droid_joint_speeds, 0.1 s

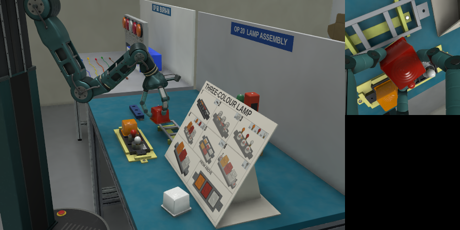R joints -10 17 115 21 -103 120, 503 77 117, 24 -23 -94, -29 -95 16, 56, tips 0 -38 152, 29 17 151, -32 19 152. Torso joints 679. Base. Camera 924 -1212 608, -26 90 -35, 96 28 1

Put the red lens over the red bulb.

[0.39, -0.50, 0.76, 0.07, -0.29, 0.17, 0.73, 0.000, 0.000, 0.000, 0.000, 0.000, 0.000, 0.000, 0.000, 0.000, 0.000, 0.000, 0.000, 0.00]
